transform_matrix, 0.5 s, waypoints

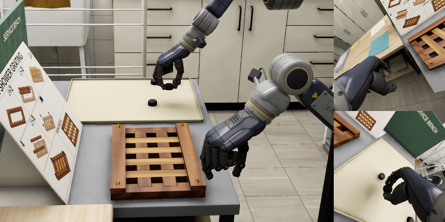R 370 -381 945, 0 0 -100, 99 -14 0, 23, tips 15 28 124, 24 64 125, 6 67 125, -9 40 58, -21 40 53. L 420 310 1023, 0 0 -100, -100 0 0, 25, tips 14 -19 125, 15 -75 126, 7 -44 74, -10 -40 66, -21 -39 60. Base. Camera 733 1140 1545, -21 -89 -41, -98 22 2
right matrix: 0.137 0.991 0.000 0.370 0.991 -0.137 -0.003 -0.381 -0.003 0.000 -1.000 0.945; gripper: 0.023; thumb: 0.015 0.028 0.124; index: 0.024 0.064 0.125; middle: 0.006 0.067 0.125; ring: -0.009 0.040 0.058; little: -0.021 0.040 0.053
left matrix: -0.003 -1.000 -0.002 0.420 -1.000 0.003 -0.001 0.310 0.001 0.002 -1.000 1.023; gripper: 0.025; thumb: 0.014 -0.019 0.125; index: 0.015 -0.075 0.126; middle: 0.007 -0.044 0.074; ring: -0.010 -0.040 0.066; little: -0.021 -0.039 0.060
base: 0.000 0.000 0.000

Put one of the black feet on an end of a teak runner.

right matrix: 0.138 0.990 -0.001 0.370 0.990 -0.138 -0.001 -0.380 -0.001 -0.001 -1.000 0.954; gripper: 0.008; thumb: 0.016 0.039 0.121; index: 0.023 0.058 0.123; middle: 0.006 0.061 0.123; ring: -0.010 0.041 0.057
left matrix: -0.006 -1.000 -0.001 0.420 -1.000 0.006 -0.002 0.310 0.002 0.001 -1.000 1.023; thumb: 0.015 -0.020 0.125; middle: 0.007 -0.043 0.074; little: -0.021 -0.039 0.059
